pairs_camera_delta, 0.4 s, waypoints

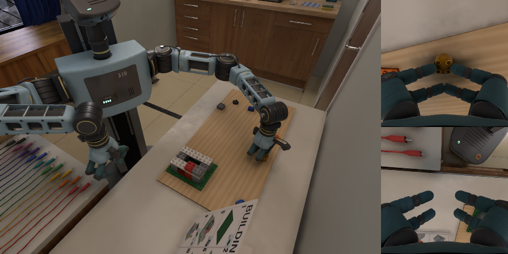R -259 138 693, 2 72 69, 46 -62 64, 32, tips 19 -24 109, 19 24 109, -19 24 109, -19 -24 109. L 277 112 844, 2 72 69, -71 50 -49, 20, tips 19 16 109, 19 -20 109, -19 -7 104, -19 6 104. Base. Camera 1451, -2 -72 -69

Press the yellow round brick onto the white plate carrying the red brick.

R: position x=+0 y=+0 z=+0 grip=+1 thumb thumb_x=+0 thumb_y=+0 thumb_z=+0 index index_x=+0 index_y=+0 index_z=+0 middle middle_x=+0 middle_y=+0 middle_z=+0 ring ring_x=+0 ring_y=+0 ring_z=+0 | L: position x=-49 y=-43 z=-50 rotation rx=-0.1 ry=-1.1 rz=-1.0 grip=-15 thumb thumb_x=+0 thumb_y=-7 thumb_z=-4 index index_x=+0 index_y=+12 index_z=-7 middle middle_x=+0 middle_y=+2 middle_z=-2 ring ring_x=+0 ring_y=-3 ring_z=-1 | base forward=+0 left=+0 turn_left=+0.0
